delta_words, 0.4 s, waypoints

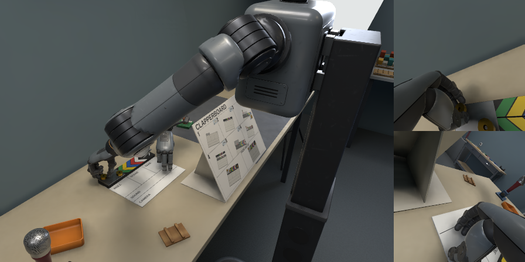R -87 691 957, 0 100 0, 1 0 -100, 34, tips 17 22 124, 26 72 125, 6 72 124, -13 40 66. L -316 675 854, 0 100 -1, 99 0 -10, 16, tips 18 -30 123, 25 -62 124, 6 -62 125, -13 -40 63. Base. Camera 711, 2 49 87, 100 -4 0

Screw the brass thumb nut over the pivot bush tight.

R right 1 down 6 away 1 tipaway 0 open 2t500498500i500502500m500500500r500500500 L down 2 away 1 tipaway 1 cw 53 tipright 1 close 15t500485495i499507498m500510496r500500496 B500500500
